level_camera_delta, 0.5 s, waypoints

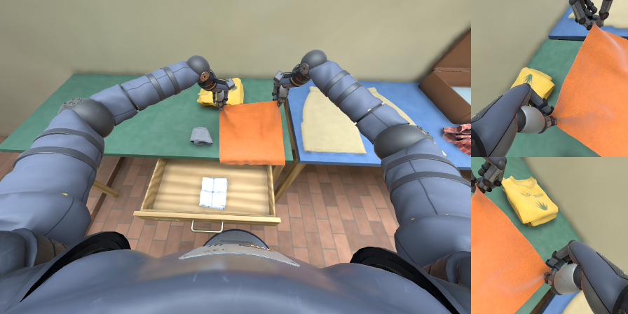R 184 454 558, 3 100 -8, -37 8 93, 0, tips 14 44 122, 21 55 125, 4 55 124, -12 51 122, -28 53 109. L -57 466 548, -3 100 -7, -47 -8 -88, 0, tips 14 -40 126, 22 -50 126, 4 -51 126, -13 -47 122, -27 -49 109. Base. Head 3 58. Camera 1401, 0 85 53, 100 0 0

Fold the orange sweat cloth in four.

R502521533499500499500t502506498i499494498m500499499r500500500l500500500 L502517530499499501500t502481493i498510497m500505498r500500500l500500500 B500500500 E499500
